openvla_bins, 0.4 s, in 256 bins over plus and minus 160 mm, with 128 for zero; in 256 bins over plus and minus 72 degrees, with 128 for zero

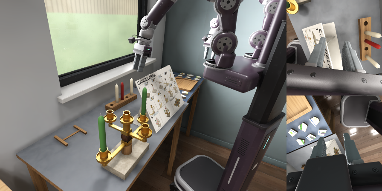R 463 -266 1178, -4 89 45, 70 34 -62, 40. L -28 -143 881, -25 92 29, -57 -38 73, 37. Base. Camera 582, 5 -90 -44

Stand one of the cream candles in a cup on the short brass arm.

128 128 128 128 128 128 109 114 116 200 126 127 130 100 128 128 128
